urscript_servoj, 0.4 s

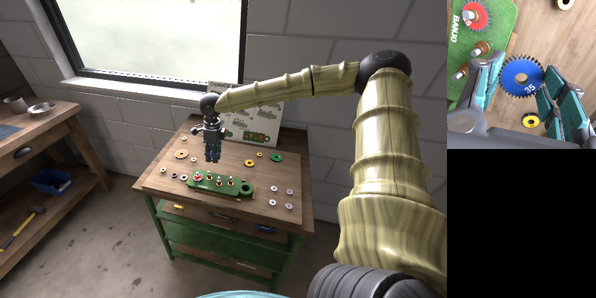R joints 119 55 51 110 100 71 -2, 702 -319 114, 1 0 -100, 76 -65 1, 54. Torso joints 676. Base. Head -29 40. Camera 125 -43 675, 67 -38 -64, -49 -87 0
servoj([2.0709, 0.9522, 0.8847, 1.9123, 1.7511, 1.2315, -0.0268])
rq_move(133)
set_torso([0.676])
set_base([0.000, 0.000, 0.0000])
set_head([-0.5134, 0.6946])

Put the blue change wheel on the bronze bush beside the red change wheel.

servoj([2.0787, 0.9357, 0.8770, 2.0369, 1.7256, 1.2025, 0.1213])
rq_move(154)
set_base([0.000, 0.000, 0.0001])
set_head([-0.5120, 0.6941])
